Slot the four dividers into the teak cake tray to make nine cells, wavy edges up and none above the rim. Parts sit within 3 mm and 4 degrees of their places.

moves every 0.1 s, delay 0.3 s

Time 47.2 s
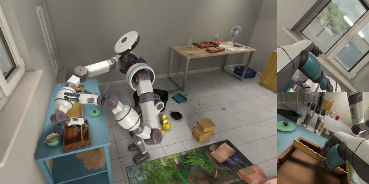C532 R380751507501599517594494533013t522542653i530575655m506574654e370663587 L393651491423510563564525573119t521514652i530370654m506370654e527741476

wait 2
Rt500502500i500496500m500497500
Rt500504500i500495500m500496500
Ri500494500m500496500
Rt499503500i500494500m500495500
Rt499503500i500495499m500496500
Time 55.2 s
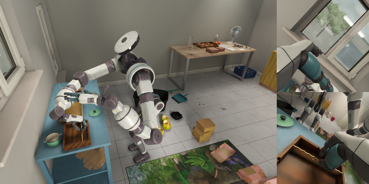C532 R380748508510599500594490532011t522541653i531573654m506573654e361681604 L393651491423510563564525573119t521514652i530370654m506370654e527741476

R480487554495513510500
R479487560495514510500m500500501
R479487563494515510500
R479490564494515508500
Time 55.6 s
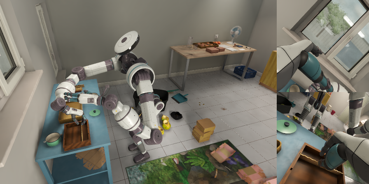C532 R375741520500600495597501523013t522541654i530575654m506574654e353675622 L393651491423509563564525573119t521514652i530370654m506370654e527741476

R479492564495514505500e498489583
R479495563496514502500e504492580
R479497562497514501500e509495576
R479500563498514499500e514500575
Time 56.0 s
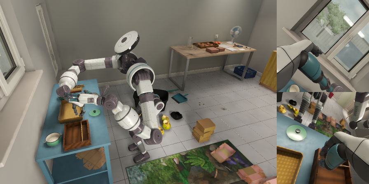C532 R366736544484598488599517502013t522541654i530575654m506574655e346669656 L393651491423509563564525573119t521514652i530370654m506370654e527741476

R478499562498514499500e518499571
R478500563497514499500e523499570
R478500563497514499500e527498567
R478500563497514499500
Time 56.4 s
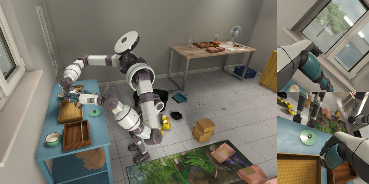C532 R358734570479597487596519481013t522541654i530575654m506574655e350666688 L393651491423509563564525573119t521514652i530370654m506370654e527741476

R478501562497514499500
R478500562498514499500
R477500562498514499500
R477500562497514499500e539495549
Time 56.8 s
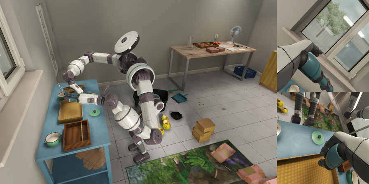C532 R349734595477596486591516462013t522541654i530575654m506574655e361666716 L393651491423510563564525573119t521514652i530370654m506370654e527741476

R476500563497514499500e539494544
R475499562497514499500e538494539
R474500561497514499500e537495535
R473502561498514498500
